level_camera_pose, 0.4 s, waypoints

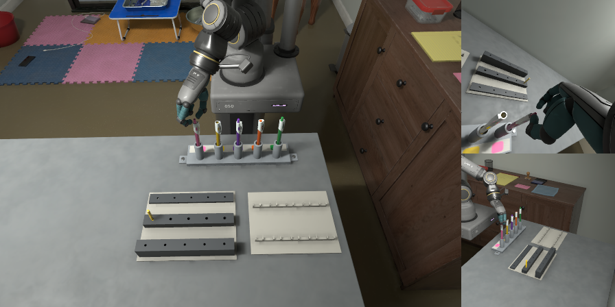R -92 456 452, -7 99 -8, -63 -10 -77, 7, tips 14 26 90, 15 53 92, 5 37 62. Base. Camera 602, -1 79 62, 100 2 0
R477614363493599492437490423007t500500500i500500500m500500500 B500500500

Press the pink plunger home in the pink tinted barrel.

R477614363494600493437490423000t501505500i501492500
